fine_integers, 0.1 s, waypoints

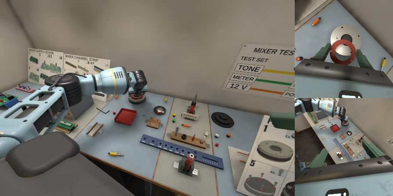R 383 -76 446, 40 69 -61, 92 -29 27, 110. L 663 417 87, 39 39 -83, 70 -71 -1, 80. Base. Head 30 38. Camera 161 43 540, 68 39 -62, 50 -87 0
38334,-7618,44639,-19752,-16551,-11911,11000,66279,41742,8660,-26013,-10568,-7755,8005,0,0,0,5248,6634

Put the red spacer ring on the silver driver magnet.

38322,-7595,44662,-19768,-16540,-11886,11000,67369,42556,8349,-25897,-10741,-7775,7600,2,0,0,5072,6608
